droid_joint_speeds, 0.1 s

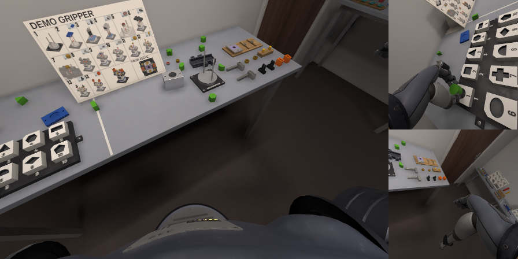R joints 115 98 -68 126 -97 108 -130, 340 -460 308, 0 0 -100, 87 -50 0, 96, tips 15 -12 123, 21 106 124, 4 106 125, -13 107 122, -28 104 102. L joints 64 89 -73 44 133 -72 -77, 386 733 75, 1 0 -100, -92 40 -1, 22, tips 15 -29 124, 24 -65 125, 6 -67 125, -10 -42 56, -22 -42 51. Torso joints 627. Base. Camera 119 -10 506, 54 -8 -84, -15 -99 0

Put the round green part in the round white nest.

[0.01, 0.00, 0.01, 0.01, 0.01, 0.01, 0.00, 0.00, 0.000, 0.000, 0.000, 0.000, 0.000, 0.000, 0.000, 0.000, 0.000, 0.000, 0.000, 0.000, 0.000, 0.000, 0.000, -0.09, -0.02, -0.05, -0.05, 0.13, 0.05, -0.10, 0.92, 0.000, 0.000, 0.000, 0.000, 0.000, 0.000, 0.000, 0.000, 0.000, 0.000, 0.000, 0.000, 0.000, 0.000, 0.000, 0.000, 0.000, 0.000, 0.00]
